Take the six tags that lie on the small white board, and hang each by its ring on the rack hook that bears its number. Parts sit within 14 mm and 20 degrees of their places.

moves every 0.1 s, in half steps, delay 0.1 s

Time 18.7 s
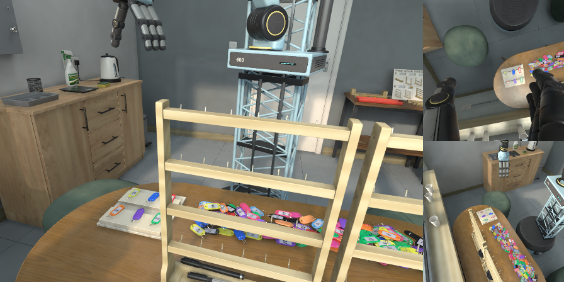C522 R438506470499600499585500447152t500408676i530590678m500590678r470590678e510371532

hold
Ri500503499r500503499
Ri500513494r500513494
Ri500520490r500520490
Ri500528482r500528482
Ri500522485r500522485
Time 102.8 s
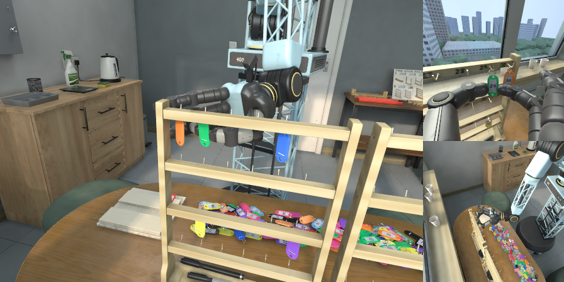C522 R499537353438517424422500563015t500479658i530601673m500517660r470600674e542419449

Rt500498500m500502500
Rt500496500i500510494m500505500r500510494
Ri500515491m500506500r500516490
Ri500519488r500519488
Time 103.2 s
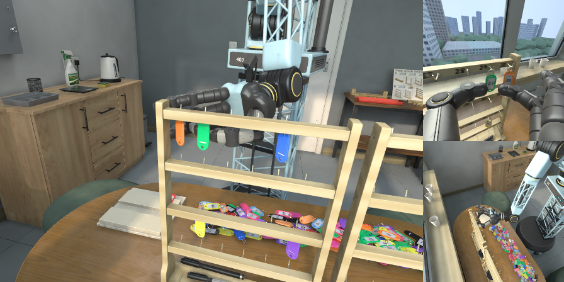C522 R499537353438517424423500563022t500475658i530608669m500521660r470607670e542419449

Ri500513490r500515489
Ri500509493r500510492
R501500501i500505495
R500500503i500504497r500504497
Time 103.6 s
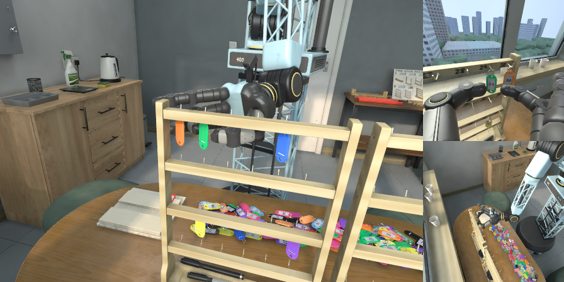C522 R499537353438517424423500563026t500474658i530624658m500523660r470623659e542419449

R500500503
Ri500504497
Ri500502498
hold
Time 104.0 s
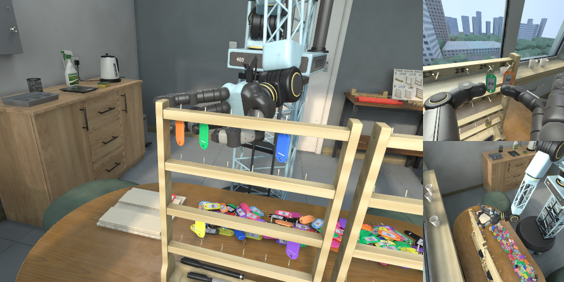C522 R499537353438517424422500563026t500474658i530624657m500523660r470625657e542419449

hold
R503498508i500502498
R510498515i500503497
R523496519501498499500
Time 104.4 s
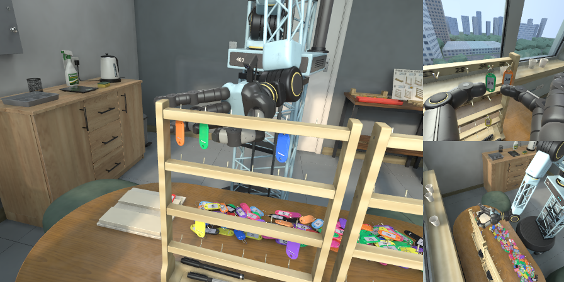C522 R500537355438517424422500563026t500474658i530622659m500523660r470625657e542418450

R539496517504496498500
R557490501507492496500
R573488484511488491500
R574488477512488490500e527468521
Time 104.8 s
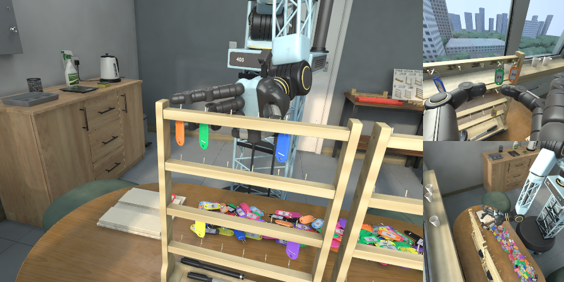C522 R511535355443523421419500559026t500474658i530622659m500523660r470625657e545413453

R569488474511488491500
R552490469508490494500
R528494468506492497500
R509498473501494499500
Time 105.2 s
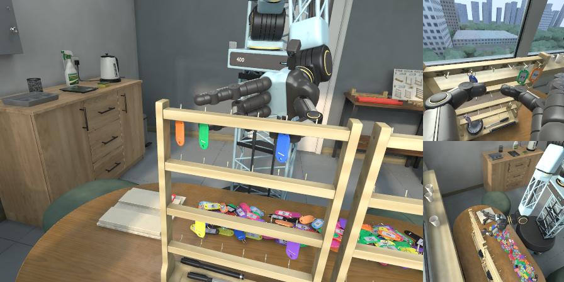C522 R523533349450530419415500553026t500474658i530622659m500523660r470625657e549410455

R502500480
R498500484
R495498487
R496498490
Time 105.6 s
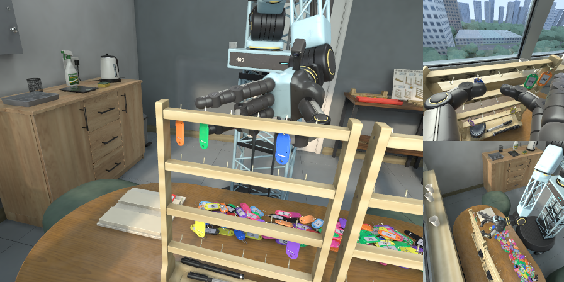C522 R523534345451530418414500552026t500474658i530622659m500523660r470625657e549411454

R497500492
hold
R500500500
R503498506
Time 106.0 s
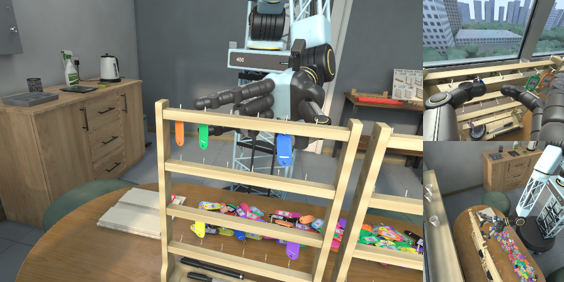C522 R522534344451531418414500552026t500474658i530622659m500523660r470625657e548411454

R504498510
R507500515
R512500520500502500500
R522498521500506500500
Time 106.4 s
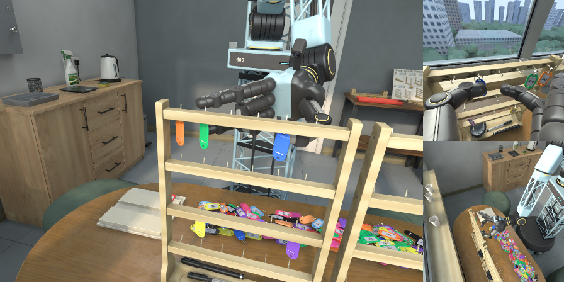C522 R524534347451531419415500552026t500474658i530622659m500523660r470625657e549410454

R530498515500510500500
R527502509500510500500
R517502505
R507500504500504500500
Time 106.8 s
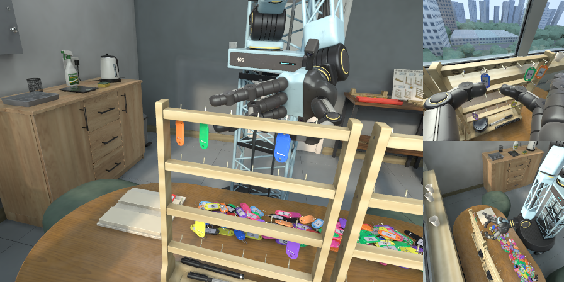C522 R529534349446531421418500557026t500474658i530622659m500523660r470625657e554410454

hold
hold
hold
R502498513504498498500
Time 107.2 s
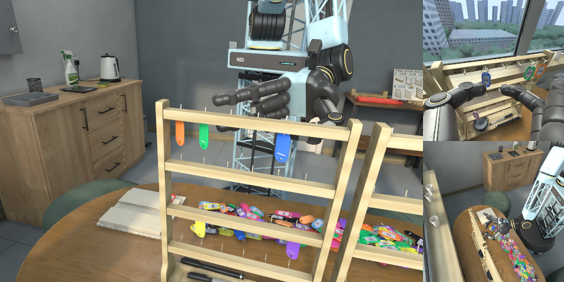C522 R529534349445531422418500558026t500474658i530622659m500523660r470625657e554410454

R505496530508496497500
R506498555515494493500
R499504576521492487500
R477522583525490485500
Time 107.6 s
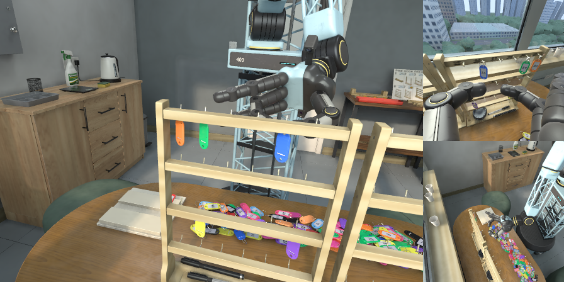C522 R530534360451541423416499554026t500474658i530622659m500523660r470625657e551402461

R452542576529488484500
R437556567532488484500
R431558564532488484500
R431560564532490484500
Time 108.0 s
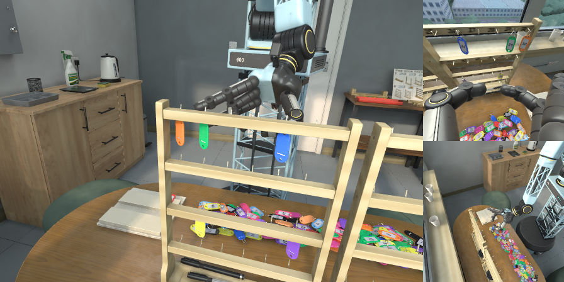C522 R519545375462562431411498546026t500474658i530622659m500523660r470625657e538397468

R428562561531490485500
R428562561531488485500
R428562561532488484500
R428560561532488484500
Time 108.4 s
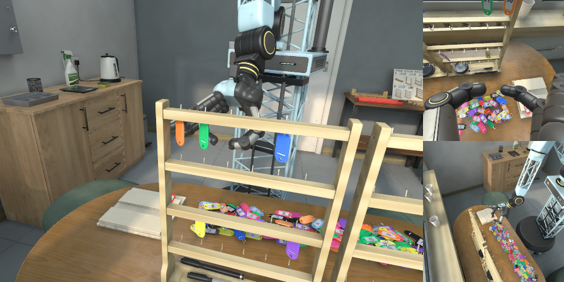C522 R504559389475579444408498539026t500474658i530622659m500523660r470625657e522398471

R429560560532488486500
R429560560534488488500
R431562558534488488500
R431562558532488489500
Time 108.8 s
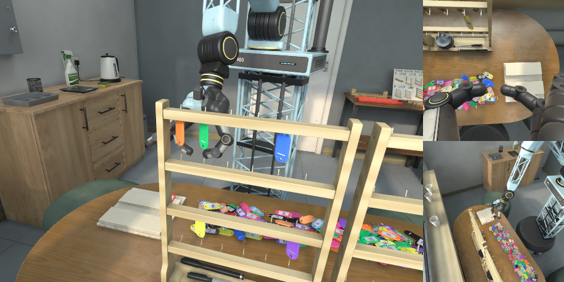C522 R489573402487592463405498530026t500474658i530622659m500523660r470625657e510404472

R429564560534490491500
R433566555534490491500
R442570550534488491500
R456576535530490492500e485572452
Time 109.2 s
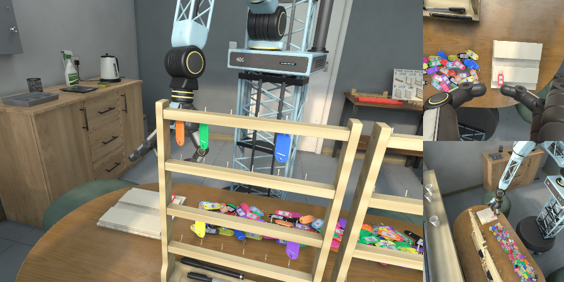C522 R474589415497599488402500520026t500474658i530622659m500523660r470625657e504415465

R472578520525492494500e492578451
R488564510520494497500e500564459
R497542503511496500500e505542472
R500518500e507518484
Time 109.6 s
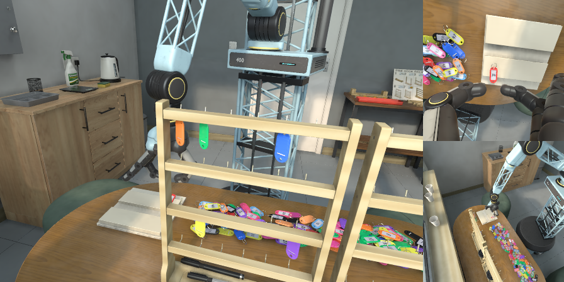C522 R472601417500600500401500517026t500474658i530622659m500523660r470625657e502428457

hold
R500500500500500500500
hold
hold
R500510500
